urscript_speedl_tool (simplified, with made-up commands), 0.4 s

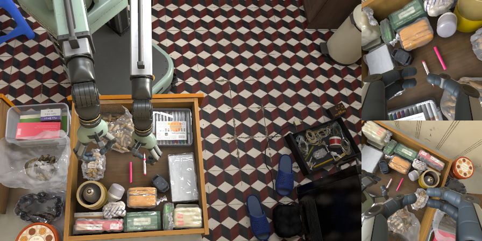R -185 1001 254, 3 89 -45, -85 -22 -48, 17, tips 0 -17 130, 12 16 131, -12 16 131. L -42 1169 286, 3 89 -45, -91 21 36, 17, tips 0 18 130, 12 -16 130, -12 -16 130. Camera 1268, 7 93 36, 100 -8 0

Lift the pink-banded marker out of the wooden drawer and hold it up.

right: speedl(in_tool([-0.039, -0.022, 0.087, 0.00, 0.00, 0.00]), a=5)
right: rq_move(221)
right: set_thumb([0.000, 0.000, 0.000])
right: set_index([0.000, 0.000, 0.000])
right: set_middle([0.000, 0.000, 0.000])
left: speedl(in_tool([-0.038, 0.022, 0.087, 0.00, 0.00, 0.00]), a=5)
left: rq_move(220)
left: set_thumb([0.000, 0.000, 0.000])
left: set_index([0.000, 0.000, 0.000])
left: set_middle([0.000, 0.000, 0.000])
